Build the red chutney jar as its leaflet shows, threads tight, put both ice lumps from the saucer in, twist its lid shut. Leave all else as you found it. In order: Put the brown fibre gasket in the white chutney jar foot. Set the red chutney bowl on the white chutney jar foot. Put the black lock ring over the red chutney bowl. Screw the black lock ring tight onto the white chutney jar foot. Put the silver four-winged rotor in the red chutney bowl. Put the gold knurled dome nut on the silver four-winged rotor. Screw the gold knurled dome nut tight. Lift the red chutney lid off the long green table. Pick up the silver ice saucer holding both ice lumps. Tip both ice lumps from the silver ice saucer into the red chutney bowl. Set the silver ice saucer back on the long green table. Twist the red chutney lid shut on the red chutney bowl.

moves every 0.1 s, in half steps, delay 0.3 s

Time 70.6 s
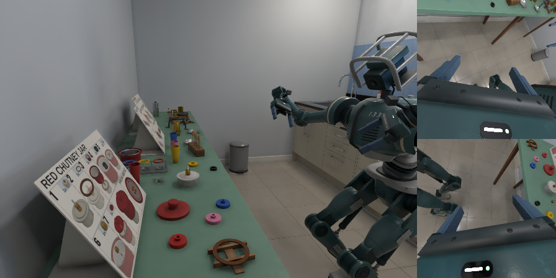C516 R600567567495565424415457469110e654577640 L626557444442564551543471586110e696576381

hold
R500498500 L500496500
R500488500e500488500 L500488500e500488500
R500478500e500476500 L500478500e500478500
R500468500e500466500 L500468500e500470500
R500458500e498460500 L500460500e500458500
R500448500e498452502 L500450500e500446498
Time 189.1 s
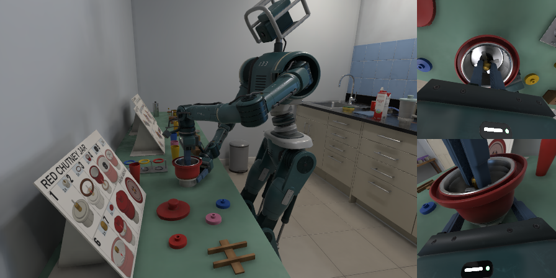C516 R476610486448528419416500554094e528574598 L478595485500600500478500598017e533530435

L498502502500530502500
L498502502500532502500
L500502500500532500500
L500502502500530500500
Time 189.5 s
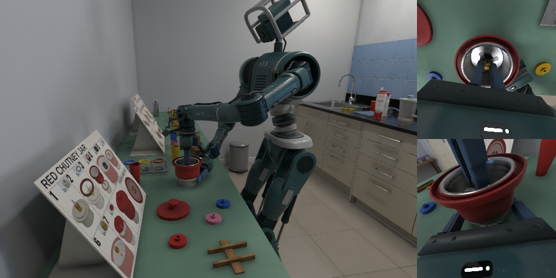C516 R476610486448528419416500554094e528574598 L478595485500600500505500600017e533529435

L500502502500530500500
L500502502500530500500
L500502502500532500500
L500502502500530500500
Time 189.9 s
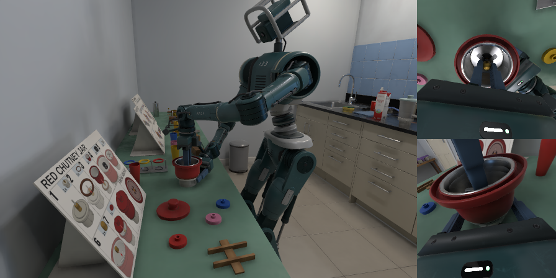C516 R476610486448528419416500554094e528574598 L478595485500600500528500596017e532529434

L500502502500520500500
hold
L500502502500502500500
hold
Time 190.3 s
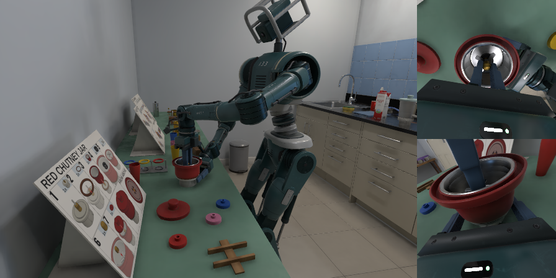C516 R476610486448528419416500554094e528574598 L478595485500600500547500588017e532528434

L500502502500498500510
L500500502500486500500
L500498500500468500500
L500496500500438500500
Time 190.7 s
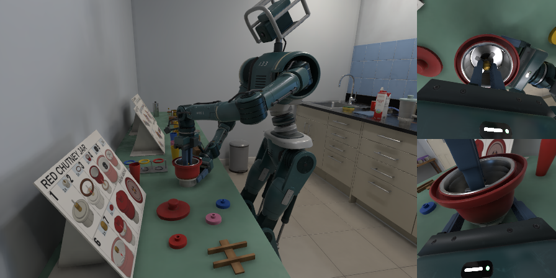C516 R476610486448528419416500554094e528574598 L478595485500600500551500586017e532528434

L500498500500410500500
L500500500500396500500
L500500500500392500500
L498500500500390502500e504510501
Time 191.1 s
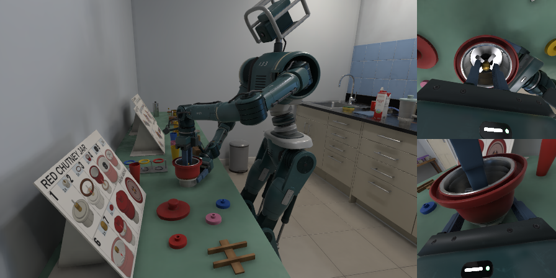C516 R476610485449528419416500554094e528574598 L478594485500600500528500596027e532529435

L498500500500392502500
L500500500500392500500
L502500500502392500500
L500500500502392500500
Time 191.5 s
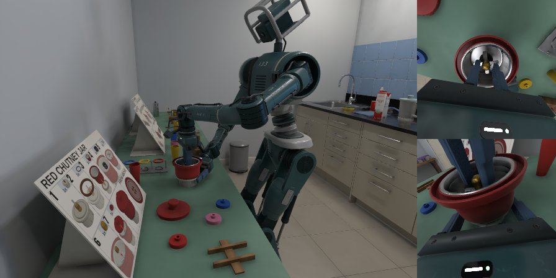C516 R476610485449528419416500554094e528574598 L477594485499600500443500582027e533532435

L500502500500392500500e501510504
L498500502500392500500
L500500502500392500500
L500500500500392500500
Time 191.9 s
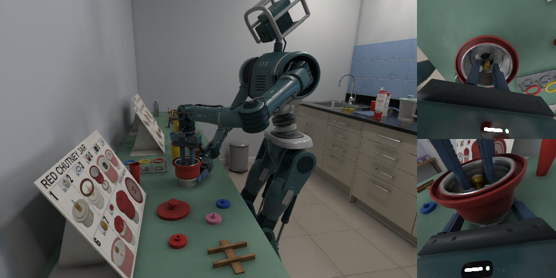C516 R476610485449528419416500554094e528574598 L478594485500600500401499516027e535536436

L500500498500392500500
L500500500502392500500
L500500500502392500500
L500500500500392500500e505514505
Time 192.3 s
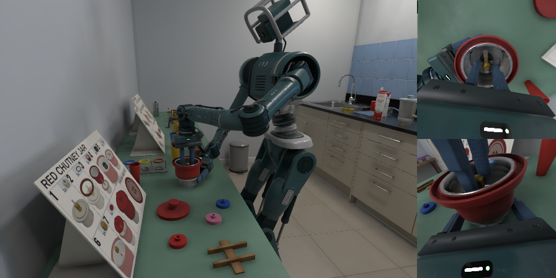C516 R476610486448528419416500554094e528574598 L478594485500600499415499448027e535538437

L500500500500392500500
L500500502500392500500
L500500500500392500500
L498500500500392502500
